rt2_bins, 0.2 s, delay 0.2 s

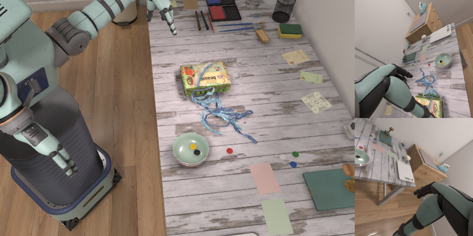R 493 -79 260, 0 0 -100, 100 0 0, 81, tips 13 -10 103, 18 89 104, 3 90 105. L 412 381 314, 0 0 -100, -100 0 0, 60, tips 13 11 103, 13 -89 104, 5 -36 64. Camera 897 -152 851, -36 45 -81, 78 62 0

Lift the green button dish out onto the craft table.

0 136 146 117 130 122 150 78 128 133 128 128 123 128 128 124 128 128 128 128 128 128 128 62 128 128 128 128 128 128 128 128 128
